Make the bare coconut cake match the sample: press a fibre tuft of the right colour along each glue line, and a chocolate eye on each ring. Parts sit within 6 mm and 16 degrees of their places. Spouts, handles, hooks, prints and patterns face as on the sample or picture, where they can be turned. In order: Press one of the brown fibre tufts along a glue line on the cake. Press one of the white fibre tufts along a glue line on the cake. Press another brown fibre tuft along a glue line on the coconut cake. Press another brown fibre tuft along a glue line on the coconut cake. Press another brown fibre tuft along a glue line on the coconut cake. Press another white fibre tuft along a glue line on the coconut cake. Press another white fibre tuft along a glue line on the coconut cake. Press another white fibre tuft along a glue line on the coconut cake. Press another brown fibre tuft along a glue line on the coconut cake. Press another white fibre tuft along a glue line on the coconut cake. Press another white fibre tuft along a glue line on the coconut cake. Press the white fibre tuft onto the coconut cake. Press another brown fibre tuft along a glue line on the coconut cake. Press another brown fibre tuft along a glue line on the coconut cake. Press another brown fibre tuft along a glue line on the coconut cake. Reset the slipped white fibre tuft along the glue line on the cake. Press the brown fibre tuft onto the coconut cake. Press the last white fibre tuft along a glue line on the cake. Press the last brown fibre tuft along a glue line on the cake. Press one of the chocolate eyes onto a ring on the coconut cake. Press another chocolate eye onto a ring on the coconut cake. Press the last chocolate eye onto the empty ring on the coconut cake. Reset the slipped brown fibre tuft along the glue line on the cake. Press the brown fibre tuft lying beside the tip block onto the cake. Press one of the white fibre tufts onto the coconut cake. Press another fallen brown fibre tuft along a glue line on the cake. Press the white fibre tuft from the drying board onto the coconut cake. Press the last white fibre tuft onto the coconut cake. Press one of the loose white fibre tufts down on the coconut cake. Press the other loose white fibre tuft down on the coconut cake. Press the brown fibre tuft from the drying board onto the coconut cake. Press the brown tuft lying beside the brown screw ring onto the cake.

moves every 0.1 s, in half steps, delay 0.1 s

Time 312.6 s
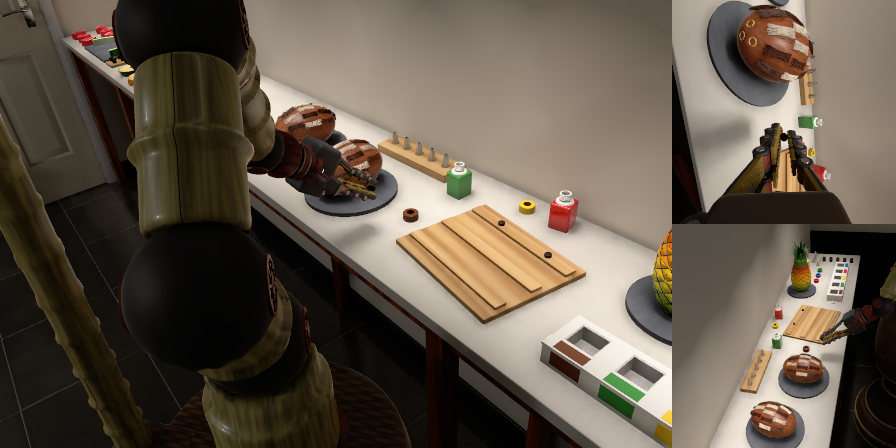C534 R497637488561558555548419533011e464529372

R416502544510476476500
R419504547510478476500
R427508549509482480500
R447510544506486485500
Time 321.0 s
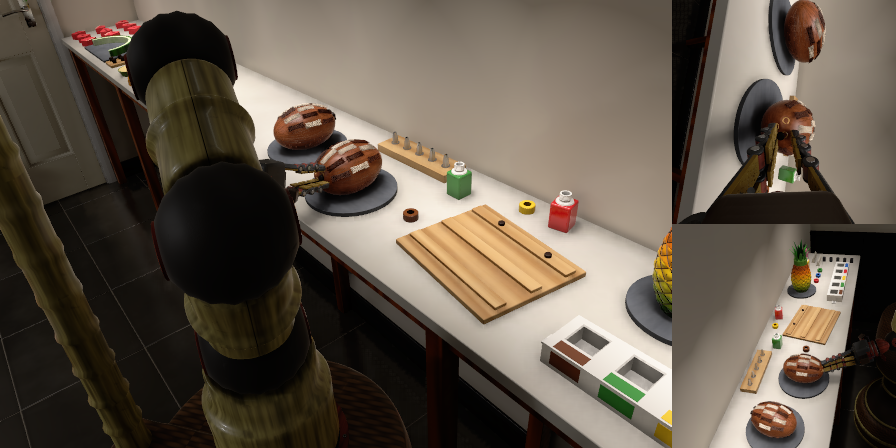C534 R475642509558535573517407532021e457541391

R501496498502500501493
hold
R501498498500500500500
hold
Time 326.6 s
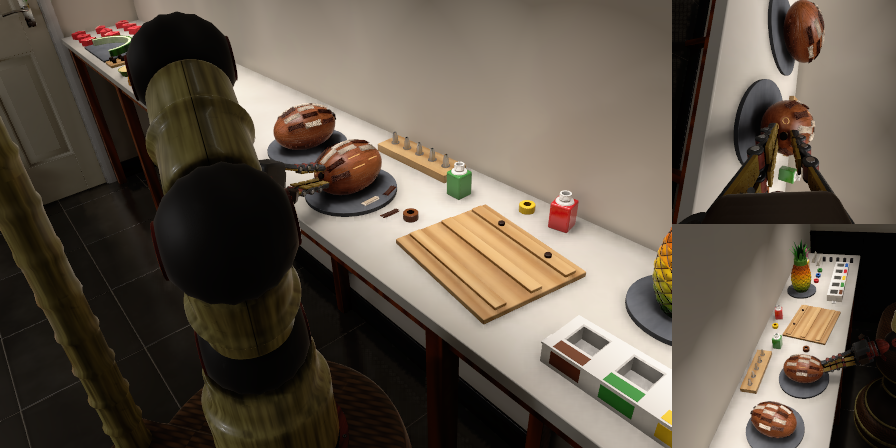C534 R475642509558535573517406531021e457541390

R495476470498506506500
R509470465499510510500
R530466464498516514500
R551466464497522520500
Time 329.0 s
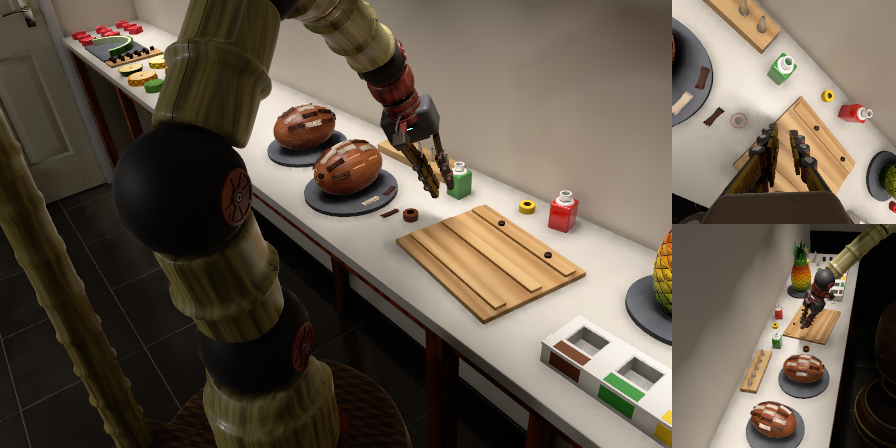C534 R539637482535594508591468474018e479520393

R570520479498526522500
R570522477498526524500
R568526478496524522500
R561528479497522518500
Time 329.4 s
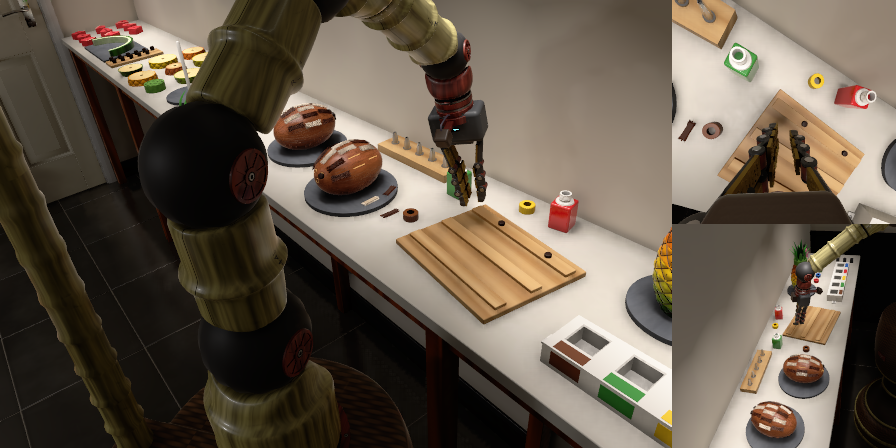C534 R555643478515599499588486454018e495525403

R546526483499516512500
R528522487500510508500
R512514493499506504500
R502506499
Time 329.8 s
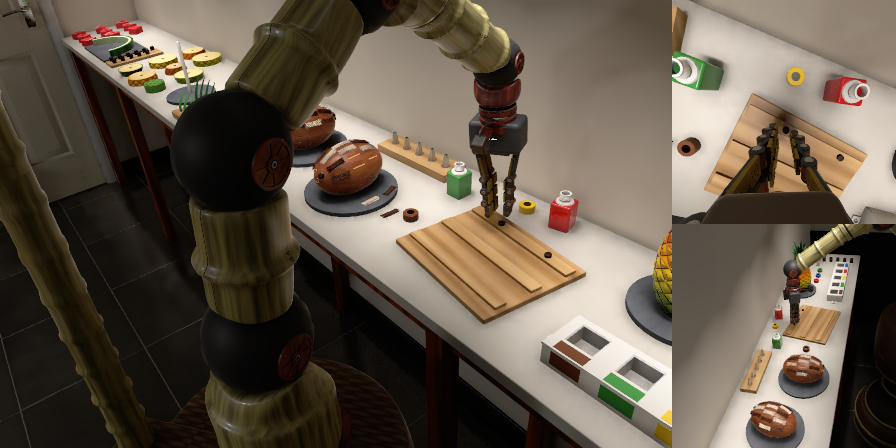C534 R564649475505600497584494445018e502529406

R498500499500502500500
hold
hold
hold
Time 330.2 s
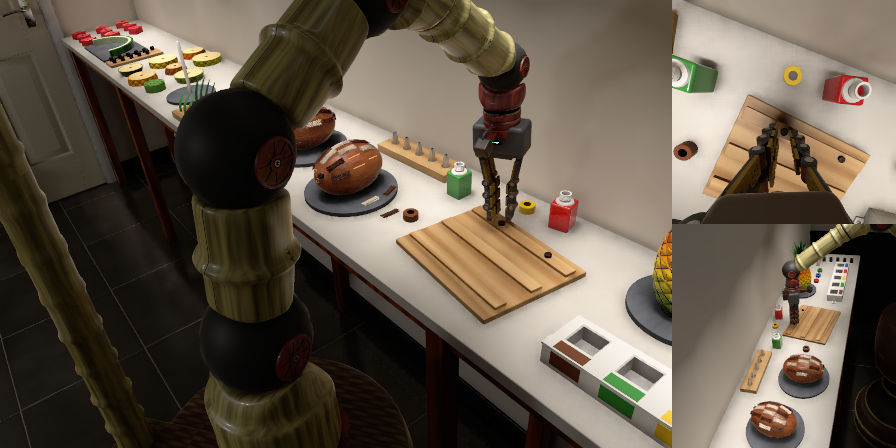C534 R565650475505600497583494444018e503529406

hold
hold
R496496499
R494496500
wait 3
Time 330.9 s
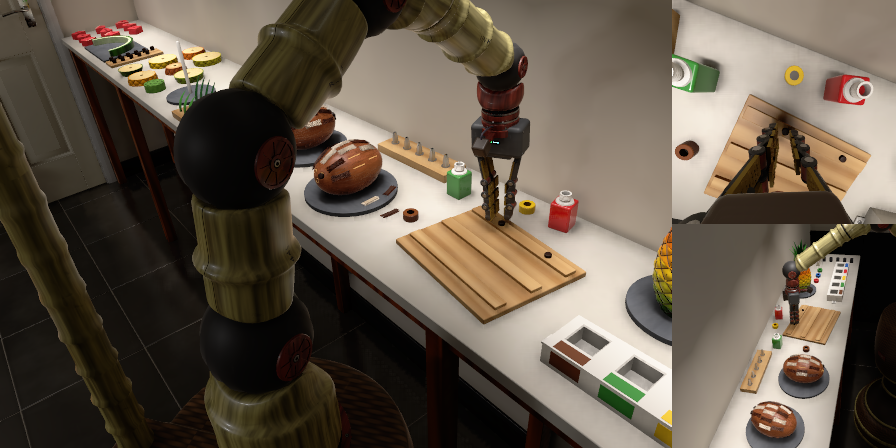C534 R564650475505600497583494444018e502529406

R501510498
R501520498
R499520498
R499510498
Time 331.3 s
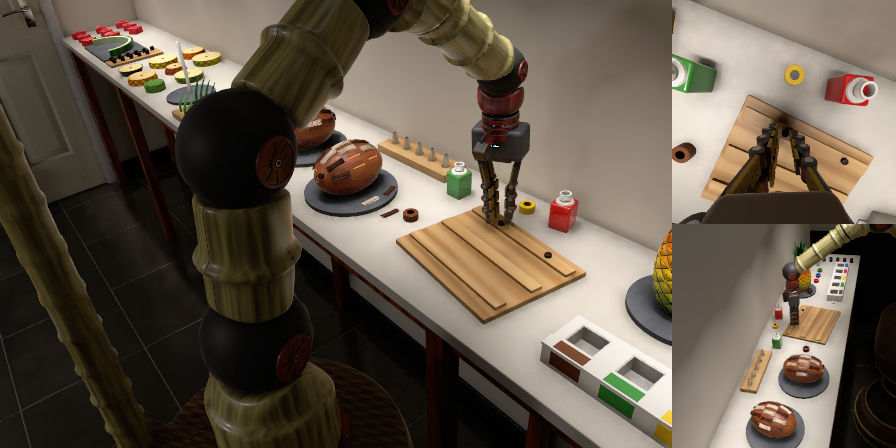C534 R564653475505600497583494444018e503530408

R499504498
hold
hold
R499496498501500498497
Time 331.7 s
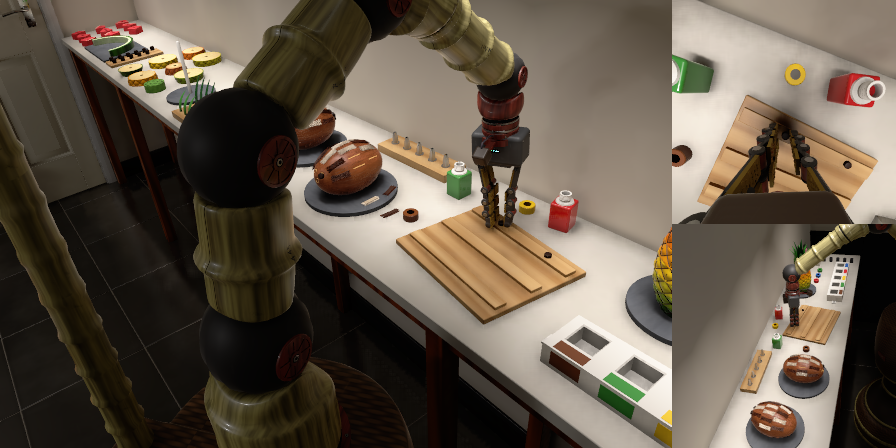C534 R564654475505600497583494444018e503530408

R499494498501500498497
hold
R498494499
R498496499500500500497
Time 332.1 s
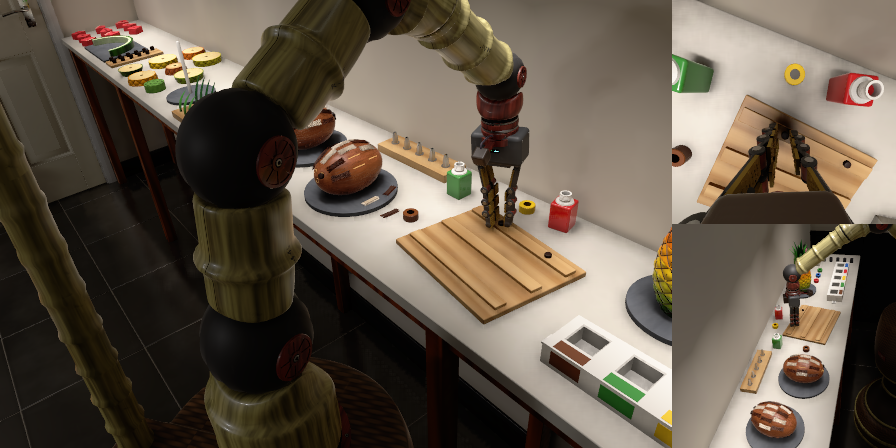C534 R564654475505600497583494444018e503530407

hold
R499496498500500500497
hold
hold
hold
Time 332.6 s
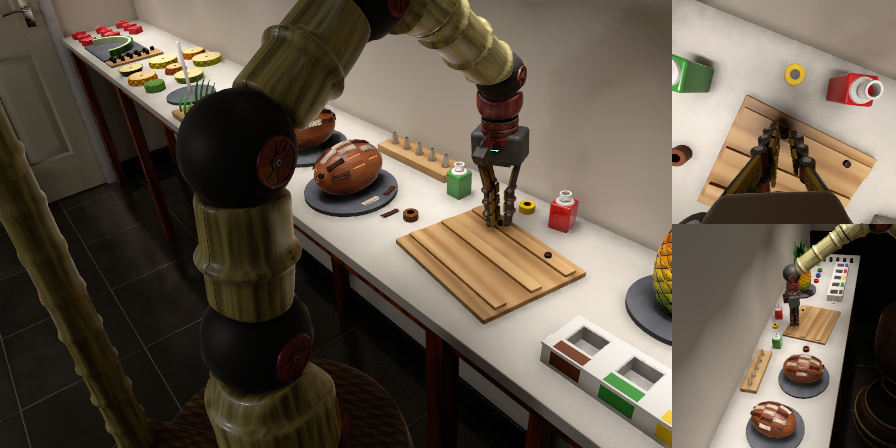C534 R564654475505600497583494444015e503530407

R498496499500500500494
hold
hold
R499500498
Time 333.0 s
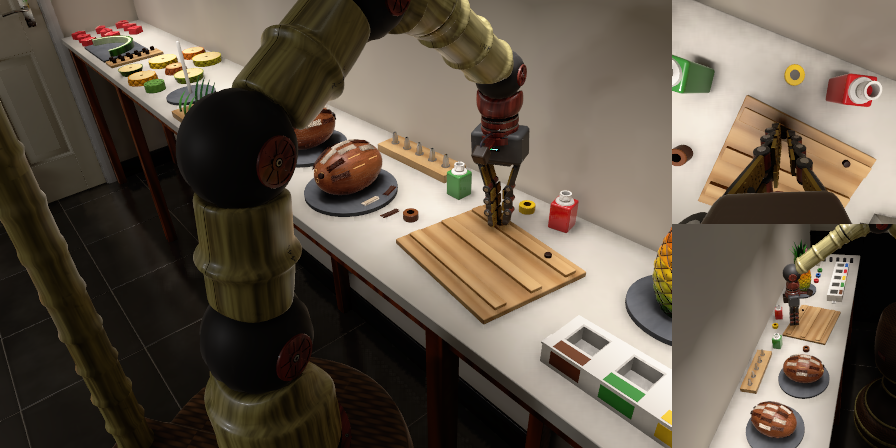C534 R564653475505600497583494444008e503530407

R499494498
R499484498
R491470502501498498500
R475456508500494492500
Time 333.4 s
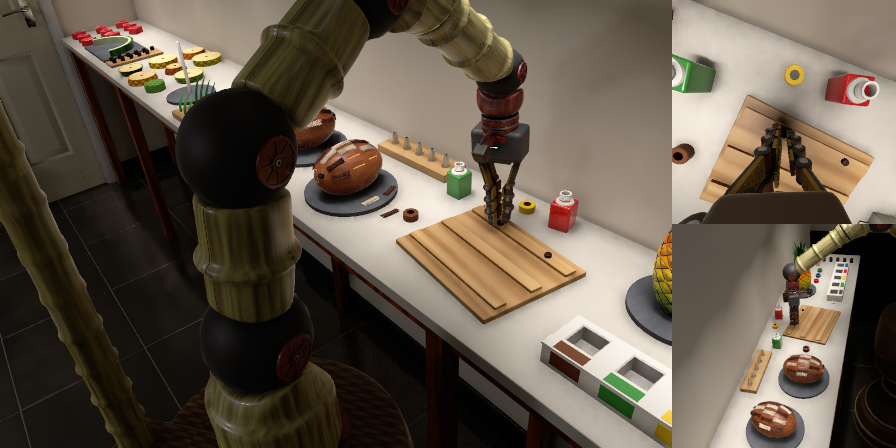C534 R564651475506600497583494445008e502529406

R455446515498492485500
R434440522496490482500
R420440529497486479500
R413444531498484475500
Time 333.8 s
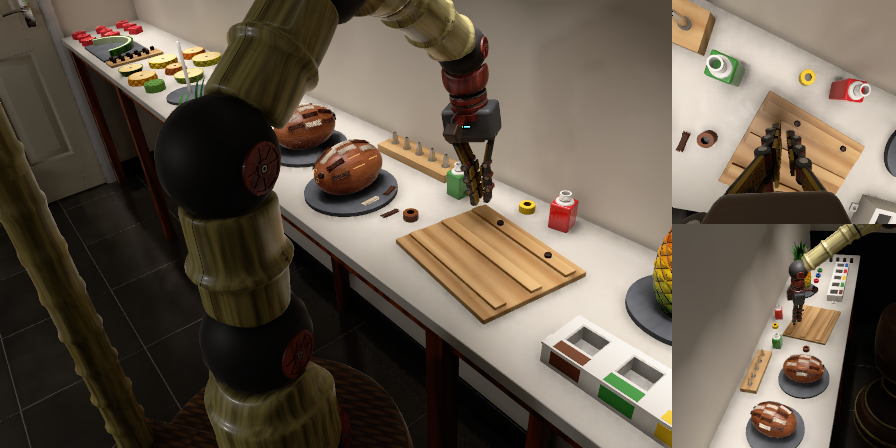C534 R551639480519598496586481452008e490522402

R409448532497482472500
R407452532495480470500
R407456532495480470500
R409460530497482470500
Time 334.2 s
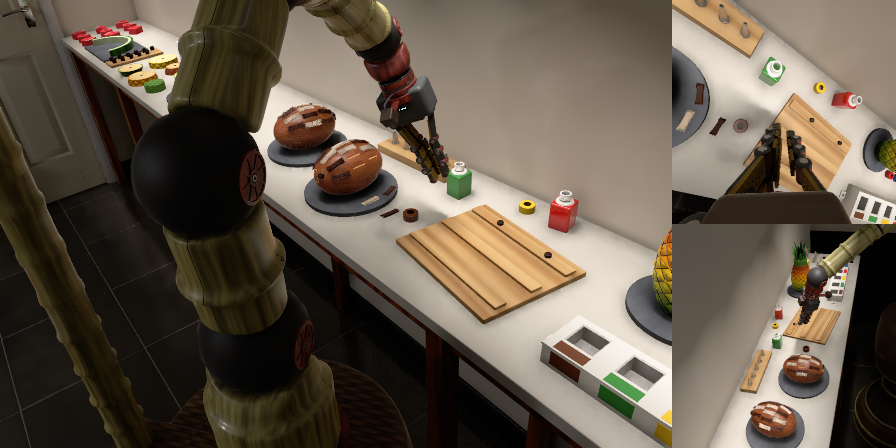C534 R534630487539592498585463464008e479519399

R409466530497482470500
R409472530496480468500
R411478531496480468500
R411482531495480470500
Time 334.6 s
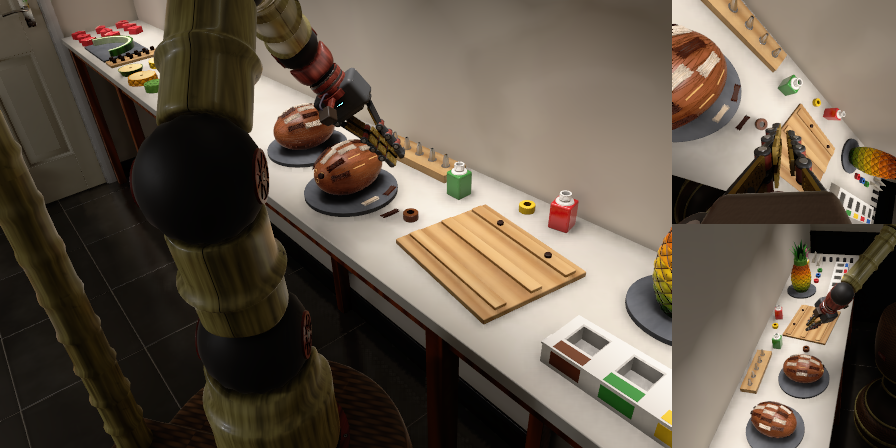C534 R511623495563578503576439479008e466520399

R409486532497480470500
R407492532497480470500
R407504533496480468500
R406514535496480468500
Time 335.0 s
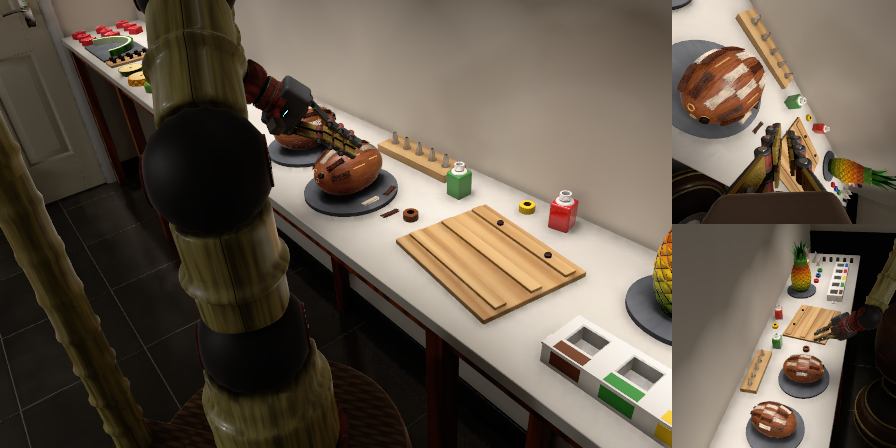C534 R490621503578561512562422492008e456524406

R407526538497480470500
R412540537497482472500
R427554533496484474500
R445564529497486479500
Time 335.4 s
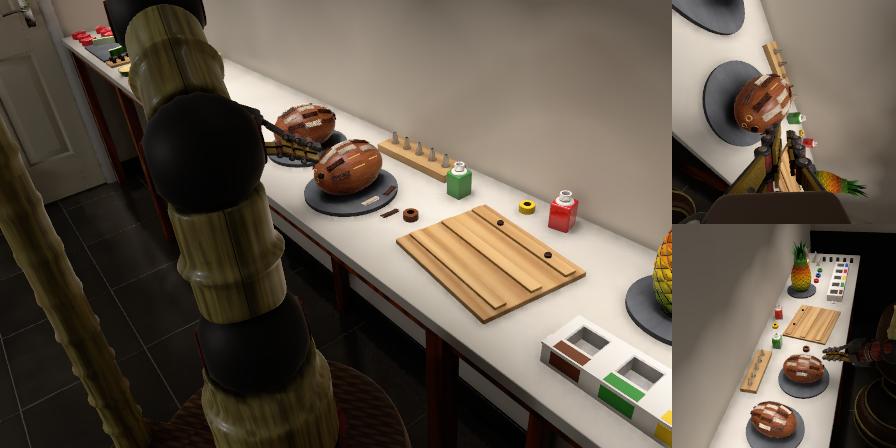C534 R471630511588543522544410501008e442536419

R467558522500488485500
R490546514501492490500
R502528507500496494500
R508514502
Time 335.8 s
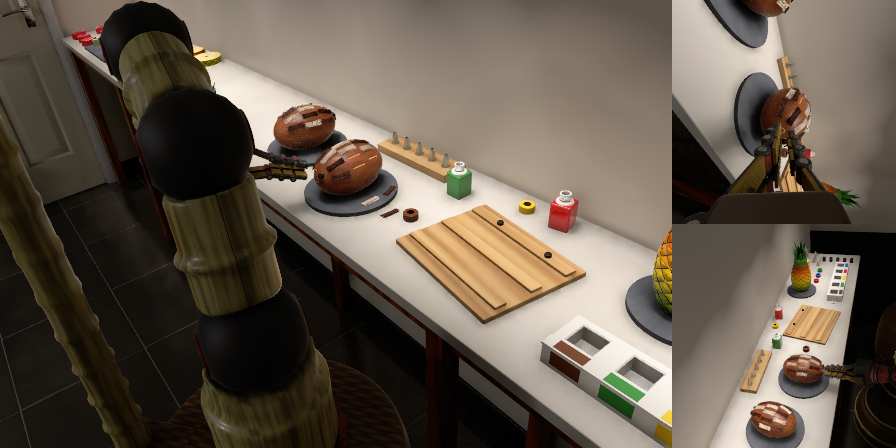C534 R466640516590535527535406504008e436545426

R506504500500498500500
hold
hold
hold
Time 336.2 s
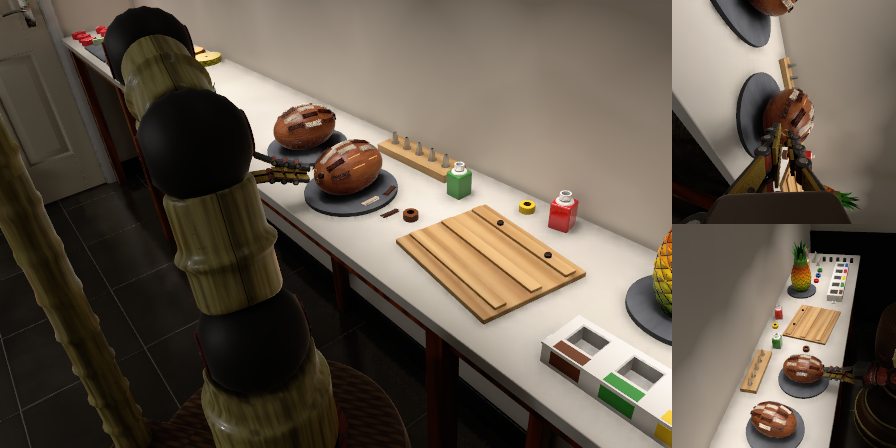C534 R467641516590535528535406504008e436545426

hold
hold
R505496497
R505496495
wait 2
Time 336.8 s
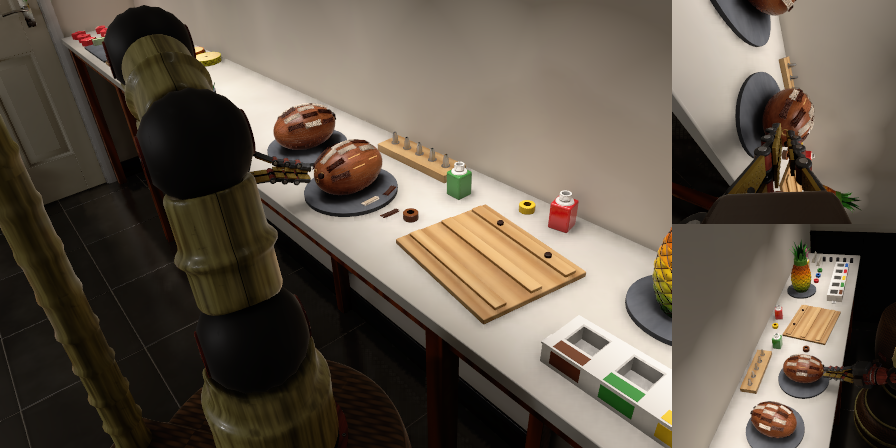C534 R467641516590535528535406505008e437545426

hold
R500476492501502504511
R502456484502506509500
R519438476503508513500
R539432471502510517500
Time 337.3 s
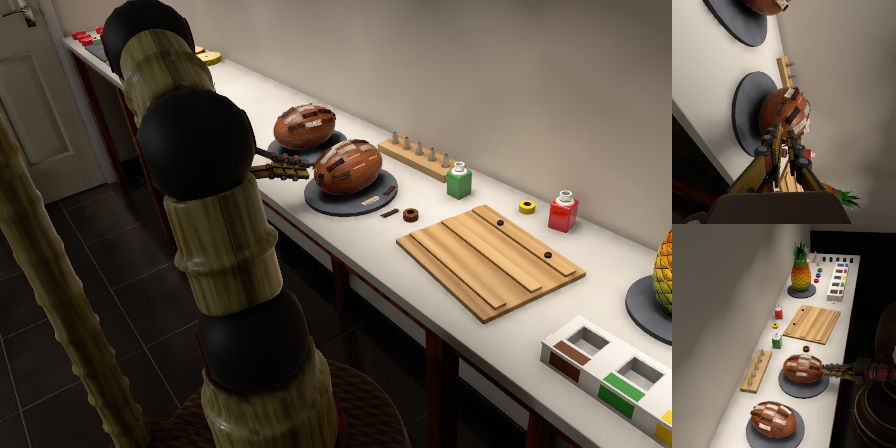C534 R468636514589538526539408503009e440539421

R559432466500514523500
R574440463502516525500
R584452462504518526500
R589464461503520528500
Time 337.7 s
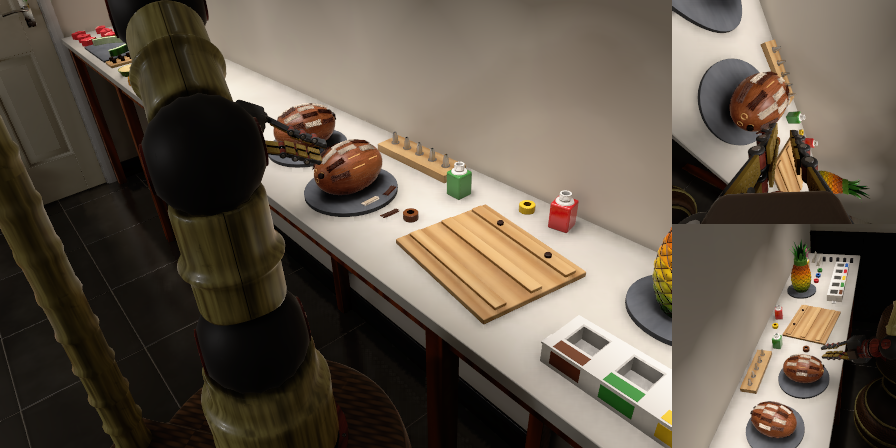C534 R481623507583553518554416497019e452526409

R591476462503520530500
R593486462503518530500
R592492464503518530500
R590500466503520530500
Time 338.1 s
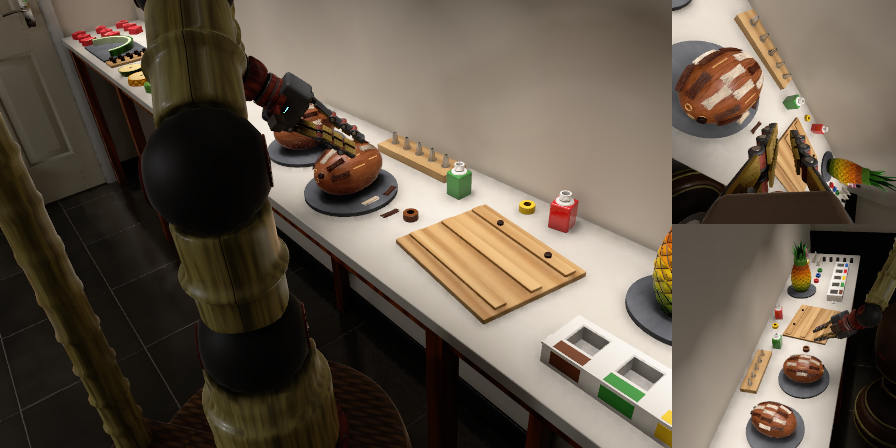C534 R501619499571570508570430486019e463519400

R588508465503520530500
R587512467505518530500
R587516467505518530500
R588522465503520528500
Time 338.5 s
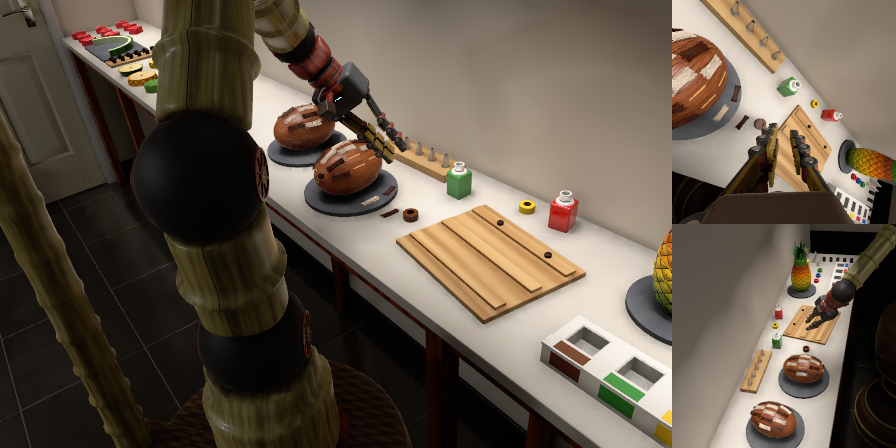C534 R518621493556583502581446475019e469517397

R587528467503518528500
R587532467503518530500
R588538465503518528500
R587542467504518526500
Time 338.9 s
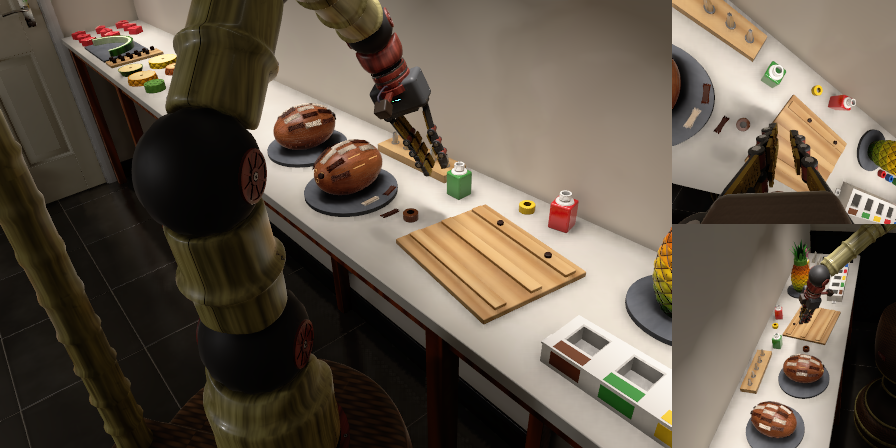C534 R539629485533594497586469460019e482518400

R583548468504516526500
R578552469504514524500
R570554471503514519500
R556550475502512515500
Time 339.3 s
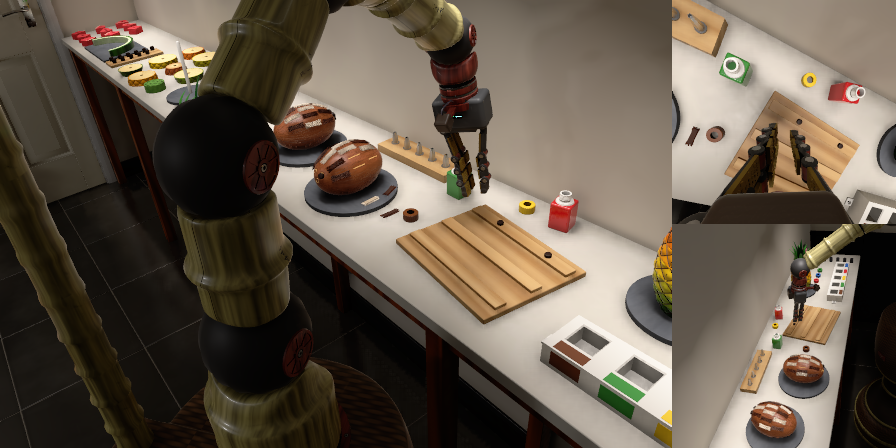C534 R557640478513599497585487449019e496523404

R536542482501508511500
R521528489500504506500
R508516494
R501506496500500500500
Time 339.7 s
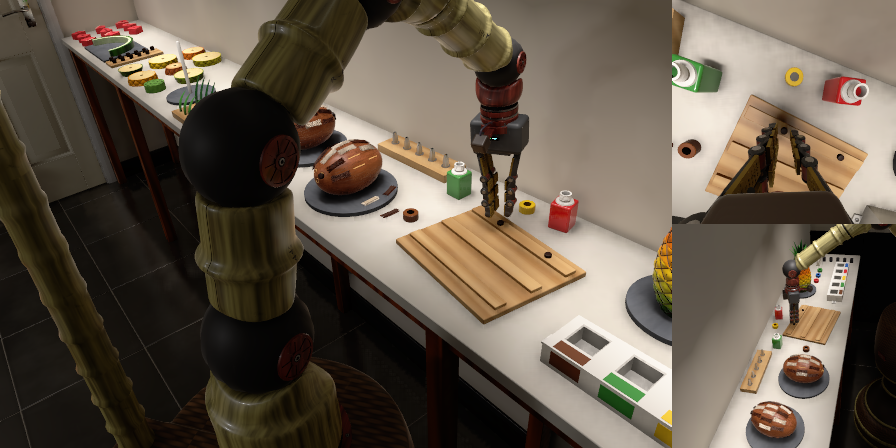C534 R564649475505600497583494445019e502527407

R499500498
hold
hold
hold
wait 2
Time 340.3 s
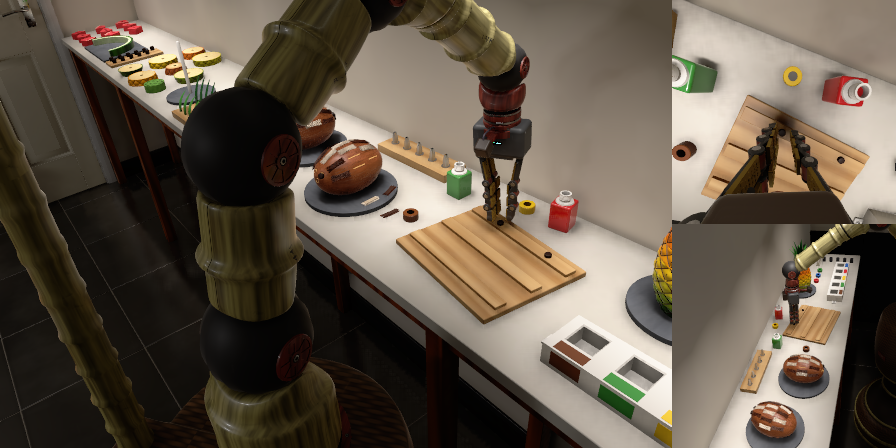C534 R565650475505600497583494445019e503528407

R494496498
hold
R496496499
R498496499
hold
R498498499
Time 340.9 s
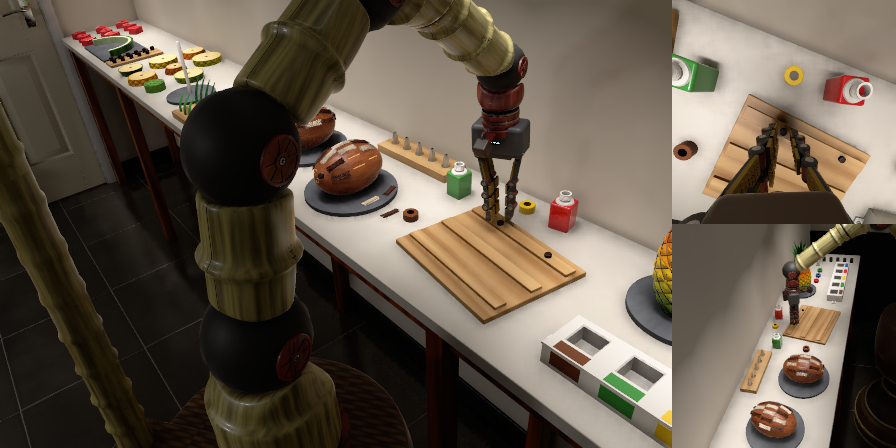C534 R564650475505600497583494445019e503528407

R498506499
R498514501
R498516501
R498510499
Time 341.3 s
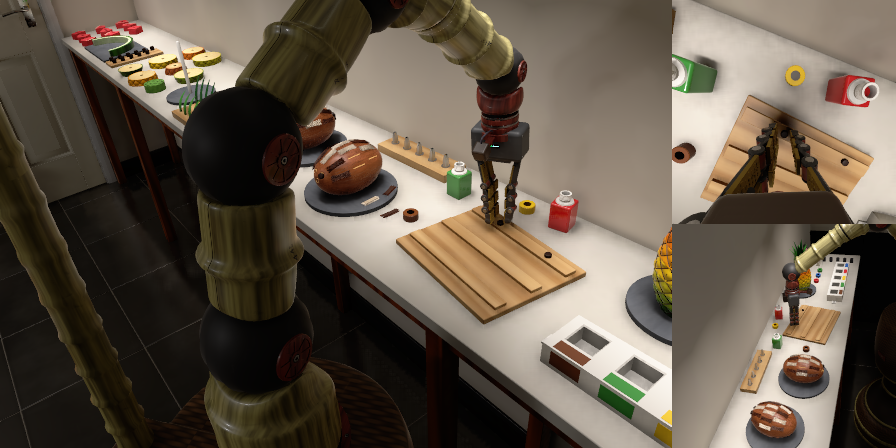C534 R564653475505600496583494445019e504529408

R499504498
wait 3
R498496499500500500490
hold
hold
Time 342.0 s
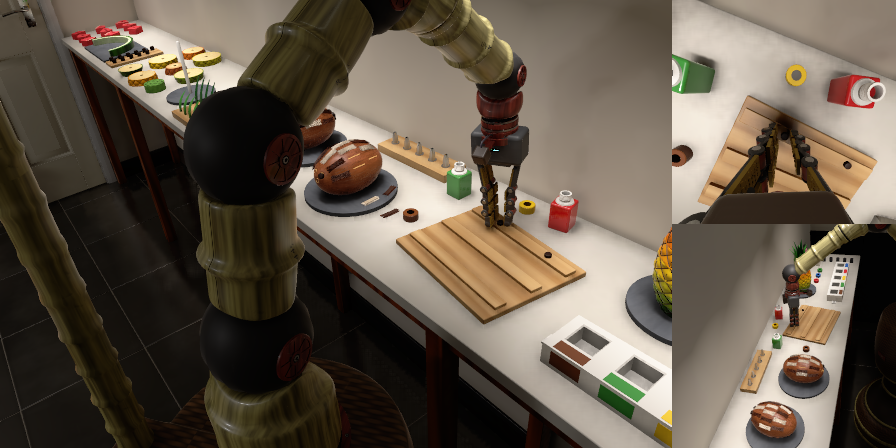C534 R564654475505600496583494445019e504529409

hold
hold
hold
R499492498
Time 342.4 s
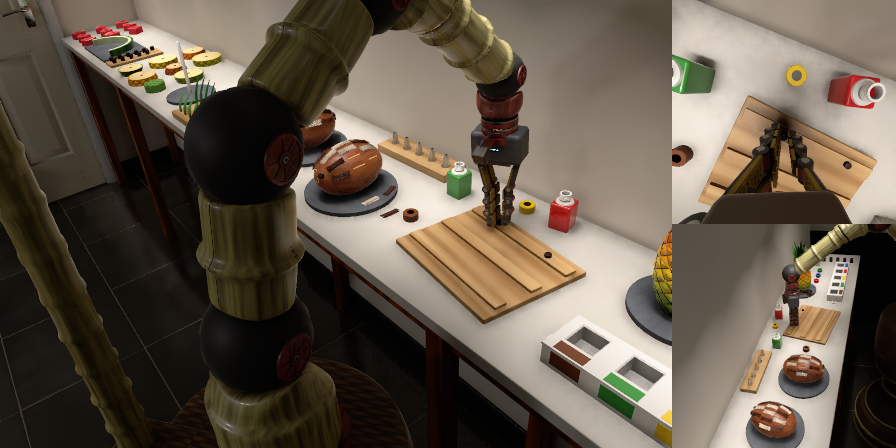C534 R564654475505600496583494445011e504529409

R497482497500500500497
R489468501501498496500
R475456508500496492500
R455446515499492487500
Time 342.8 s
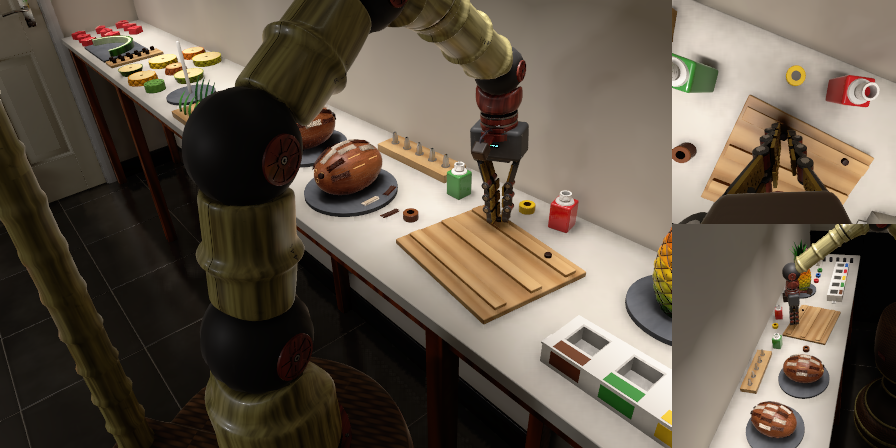C534 R564651476506600497583493445011e502527407

R436442523498490483500
R422440529498486477500
R413442531496484474500
R407448532497482472500
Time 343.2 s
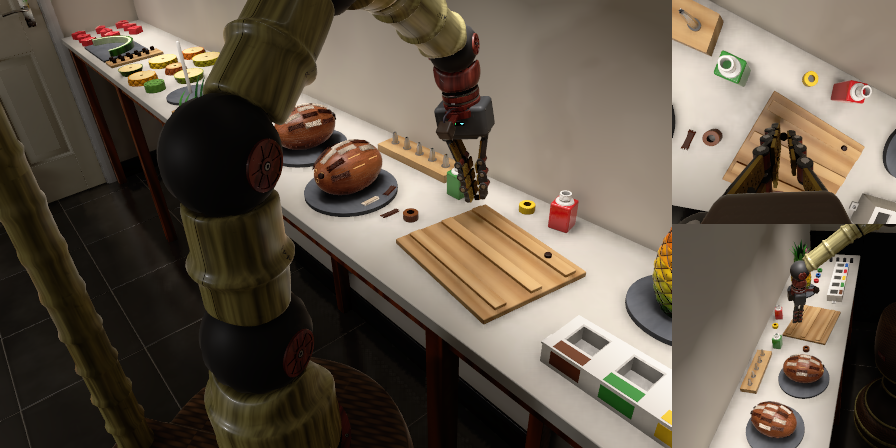C534 R551639480519598497586481452010e490521403

R407452532495482470500
R408456530495482470500
R409460530495480470500
R411466531497480470500
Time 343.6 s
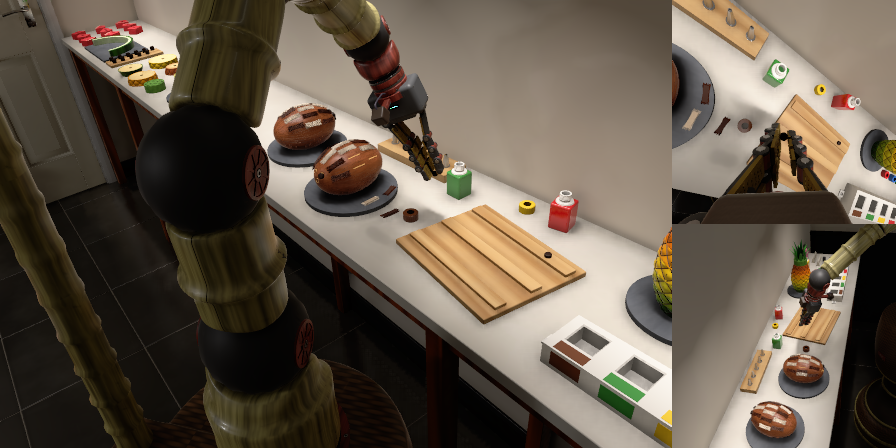C534 R531629488542591498585460465010e476517399

R411472531497480470500
R412476529496480468500
R410480528496480468500
R409488530497480470500
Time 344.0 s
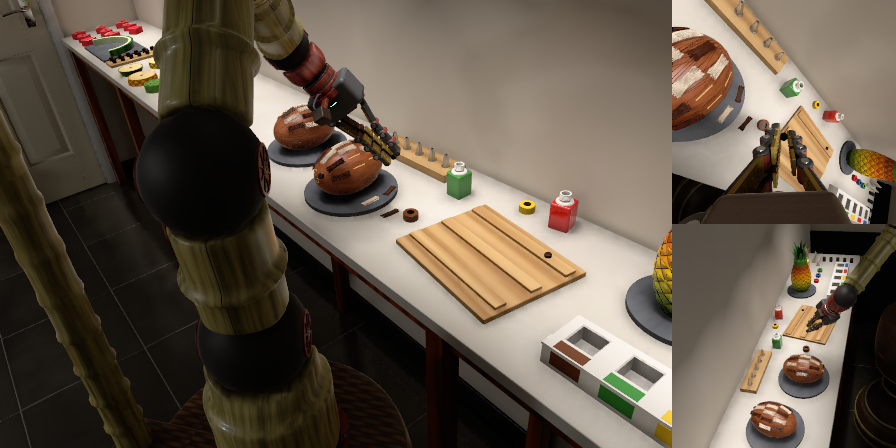C534 R509622496565576504575437481010e464519401

R409494532497480470500
R407502533496480468500
R404512537496480468500
R407526538497482470500
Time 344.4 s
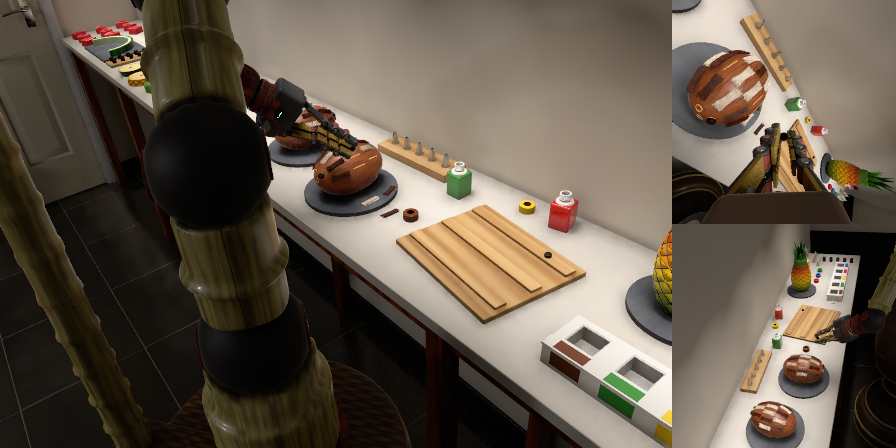C534 R488622504580558514560420493010e452525410

R414542535497482472500
R427554533496484474500
R445562529497486479500
R467558522500488485500
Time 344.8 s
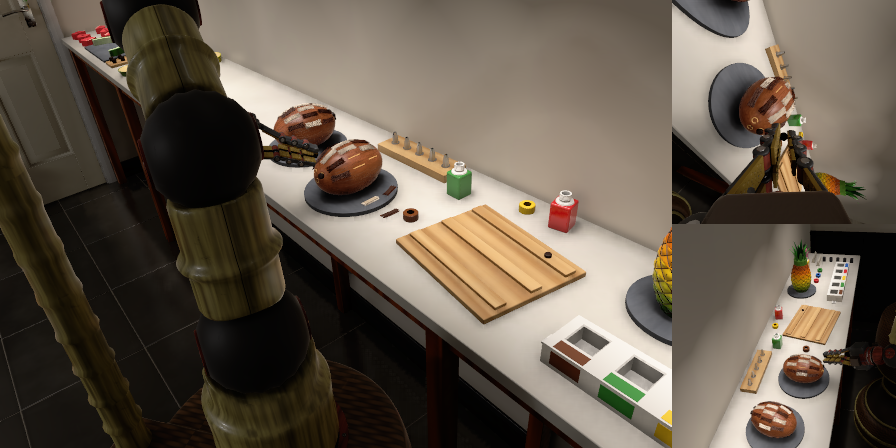C534 R471630511588543522544410501010e442534420

R490546514501492490500
R502528507500496494500
R508514502
R506502500500498500500
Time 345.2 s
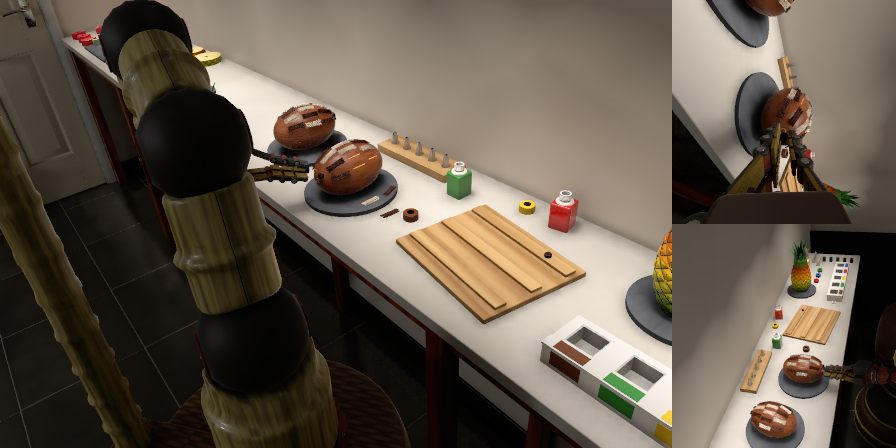C534 R467641516590535527535406504010e436544427

hold
hold
hold
hold
hold
